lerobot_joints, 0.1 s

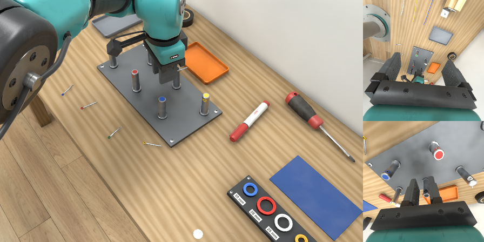R joints -27 66 66 -21 59 51, 730 79 73, 0 0 -100, 19 98 0, 23. L joints -2 32 79 -22 72 -71, 674 358 295, 0 1 -100, 99 17 0, 94. Camera 408 -373 645, 38 45 -81, 79 -61 2
{"right_j1.pos": -27.2, "right_j2.pos": 66.3, "right_j3.pos": 66.0, "right_j4.pos": -21.1, "right_j5.pos": 58.8, "right_j6.pos": 50.7, "right_grip.pos": 25, "left_j1.pos": -1.9, "left_j2.pos": 31.9, "left_j3.pos": 78.5, "left_j4.pos": -21.5, "left_j5.pos": 71.7, "left_j6.pos": -71.4, "left_grip.pos": 100}

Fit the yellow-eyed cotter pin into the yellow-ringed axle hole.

{"right_j1.pos": -27.9, "right_j2.pos": 62.4, "right_j3.pos": 72.5, "right_j4.pos": -21.5, "right_j5.pos": 56.6, "right_j6.pos": 56.4, "right_grip.pos": 25, "left_j1.pos": -1.9, "left_j2.pos": 31.9, "left_j3.pos": 78.6, "left_j4.pos": -21.5, "left_j5.pos": 71.7, "left_j6.pos": -71.4, "left_grip.pos": 100}
